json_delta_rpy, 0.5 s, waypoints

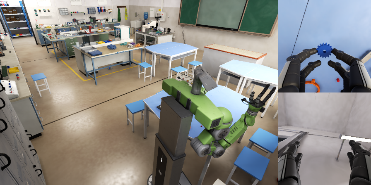R 326 -239 763, -9 -8 99, -99 -8 -9, 126, tips 18 -74 147, 18 74 147, -18 74 147, -18 -74 147. L 577 429 92, 0 0 -100, 65 -76 0, 38, tips 18 26 147, 18 -28 146, -18 -17 144, -18 17 144. Base. Camera -676 -690 1233, 33 79 -51, 92 -39 0

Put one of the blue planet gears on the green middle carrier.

{"right": {"position": {"x": -0.1, "y": 0.4, "z": 0.0}, "thumb": {"thumb_x": 0.0, "thumb_y": 0.1, "thumb_z": 0.0}, "index": {"index_x": 0.0, "index_y": -0.2, "index_z": 0.1}, "middle": {"middle_x": 0.0, "middle_y": -0.2, "middle_z": 0.1}, "ring": {"ring_x": 0.0, "ring_y": 0.2, "ring_z": 0.1}}, "left": {"position": {"x": -148.5, "y": 108.6, "z": 32.7}, "rotation": {"roll": 0.1, "pitch": 0.1, "yaw": 35.3}, "grip": 0.18, "thumb": {"thumb_x": 0.0, "thumb_y": -7.0, "thumb_z": -1.6}, "index": {"index_x": 0.0, "index_y": 9.6, "index_z": -2.3}, "middle": {"middle_x": 0.0, "middle_y": 0.1, "middle_z": 0.1}, "ring": {"ring_x": 0.0, "ring_y": -0.1, "ring_z": 0.0}}, "base": {"forward": -0.1, "left": 0.0, "turn_left": 0.0}}
